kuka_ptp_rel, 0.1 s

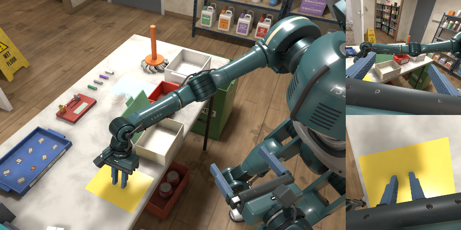R joints 65 4 -45 32 -129 72 -29, 669 -103 778, 21 24 -95, 72 -69 -2, 24. L joints 31 45 -11 115 124 -66 135, 409 125 1098, 6 -100 -7, -100 -6 0, 110. Torso joints 343. Camera 649 379 1564, -23 -66 -72, -95 32 1

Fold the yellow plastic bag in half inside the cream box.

R: PTP_REL {A1 -0.06, A2 0.05, A3 -0.01, A4 0.04, A5 0.02, A6 -0.03, A7 -0.02}
